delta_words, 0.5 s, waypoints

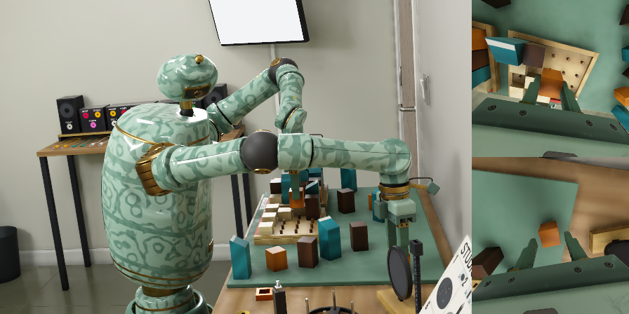R 312 566 1381, 0 100 0, 17 0 -99, 54. L 117 517 1722, 0 100 -1, -17 -1 -99, 37. Base. Camera 638, -2 23 97, 99 10 0

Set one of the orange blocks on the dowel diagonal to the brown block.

R down 17 cw 1 L down 39 tipaway 1 close 10 B500500500
